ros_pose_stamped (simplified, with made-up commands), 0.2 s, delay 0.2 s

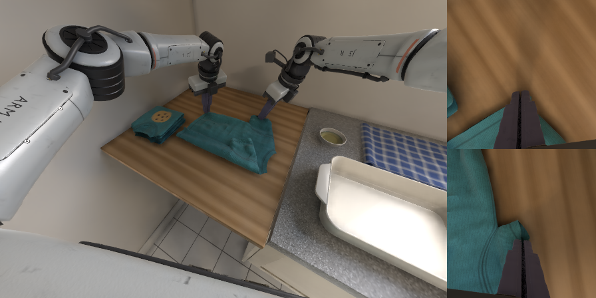R 662 -38 44, 22 27 -94, 82 -58 2, 2. L 685 203 27, 22 19 -96, 70 -71 2, 2. Base. Head 12 49. Camera 147 16 403, 65 13 -75, 20 -98 0
right_pose: {position: {x: 0.6625, y: -0.0384, z: 0.0436}, orientation: {x: -0.873, y: -0.455, z: -0.161, w: 0.072}}
right_gripper: {position: 0.0023}
left_pose: {position: {x: 0.6851, y: 0.2027, z: 0.0265}, orientation: {x: -0.915, y: -0.376, z: -0.138, w: 0.047}}
left_gripper: {position: 0.0017}
base: {forward: 0.0000, left: 0.0000, turn_left: 0.000}
head: {pan: 0.202, tilt: 0.849}

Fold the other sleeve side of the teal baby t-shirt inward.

right_pose: {position: {x: 0.6481, y: -0.0335, z: 0.0693}, orientation: {x: -0.862, y: -0.478, z: -0.157, w: 0.065}}
right_gripper: {position: 0.0040}
left_pose: {position: {x: 0.6810, y: 0.2050, z: 0.0371}, orientation: {x: -0.905, y: -0.401, z: -0.139, w: 0.037}}
left_gripper: {position: 0.0033}
